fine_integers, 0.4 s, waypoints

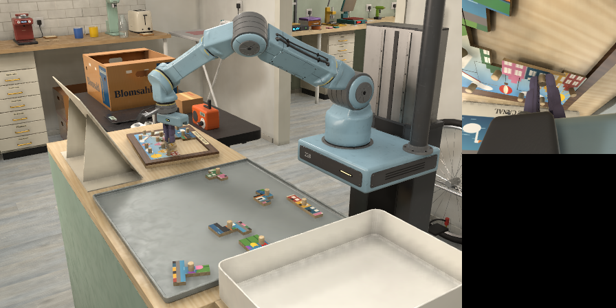R 577 -278 911, -1 0 -100, -37 93 0, 11. Base. Camera 1135 1109 1417, -46 -81 -36, -86 50 -2
57658,-27842,91123,5926,-30780,56,1052,0,0,0

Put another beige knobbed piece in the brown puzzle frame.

57623,-27820,90689,5969,-30775,64,47,1,-15,0
